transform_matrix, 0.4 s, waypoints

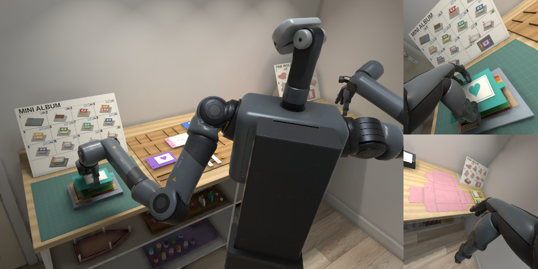R 538 -282 338, 0 0 -100, 100 0 0, 96, tips 17 -13 122, 29 106 123, 6 107 125, -18 107 121. L 69 676 76, 2 -2 -100, -60 -80 1, 31, tips 17 -14 109, 27 -78 110, 6 -45 63, -14 -43 56. Base. Camera -700 115 847, 84 15 -52, 21 -97 7
right matrix: 0.000 1.000 0.000 0.538 1.000 0.000 0.001 -0.282 0.001 0.000 -1.000 0.338; gripper: 0.096; thumb: 0.017 -0.013 0.122; index: 0.029 0.106 0.123; middle: 0.006 0.107 0.125; ring: -0.018 0.107 0.121
left matrix: 0.798 -0.603 0.017 0.069 -0.602 -0.798 -0.023 0.676 0.027 0.008 -1.000 0.076; gripper: 0.031; thumb: 0.017 -0.014 0.109; index: 0.027 -0.078 0.110; middle: 0.006 -0.045 0.063; ring: -0.014 -0.043 0.056
base: 0.000 0.000 0.000

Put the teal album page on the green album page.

right matrix: 0.000 1.000 0.000 0.538 1.000 0.000 0.000 -0.282 0.000 0.000 -1.000 0.338
left matrix: 0.798 -0.603 0.017 0.068 -0.602 -0.798 -0.022 0.676 0.027 0.007 -1.000 0.070; gripper: 0.015; thumb: 0.019 -0.021 0.108; index: 0.026 -0.072 0.108; middle: 0.006 -0.044 0.063; ring: -0.014 -0.043 0.057
